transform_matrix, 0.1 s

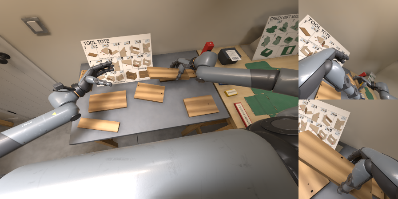R 564 -247 142, -2 34 -94, 100 10 2, 74, tips 16 1 125, 28 92 125, 6 92 124, -17 92 121. L 481 114 295, -2 -100 -1, -100 2 2, 96, tips 17 11 122, 29 -105 124, 6 -105 125, -18 -105 121. Base. Head -9 62. Camera 115 -10 699, 46 -7 -89, -16 -99 0
right matrix: -0.097 0.995 -0.018 0.564 0.935 0.097 0.341 -0.247 0.341 0.016 -0.940 0.142; gripper: 0.074; thumb: 0.016 0.001 0.125; index: 0.028 0.092 0.125; middle: 0.006 0.092 0.124; ring: -0.017 0.092 0.121
left matrix: 0.018 -1.000 -0.023 0.481 -0.015 0.023 -1.000 0.114 1.000 0.018 -0.014 0.295; gripper: 0.096; thumb: 0.017 0.011 0.122; index: 0.029 -0.105 0.124; middle: 0.006 -0.105 0.125; ring: -0.018 -0.105 0.121
base: 0.000 0.000 0.000
head: -0.159 1.089

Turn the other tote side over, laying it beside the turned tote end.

right matrix: -0.085 0.996 -0.022 0.555 0.865 0.085 0.494 -0.209 0.494 0.024 -0.869 0.156; gripper: 0.059; thumb: 0.018 0.034 0.124; index: 0.027 0.073 0.125; middle: 0.006 0.082 0.124; ring: -0.017 0.086 0.121
left matrix: 0.027 -0.999 0.021 0.497 -0.015 -0.021 -1.000 0.114 1.000 0.027 -0.016 0.311
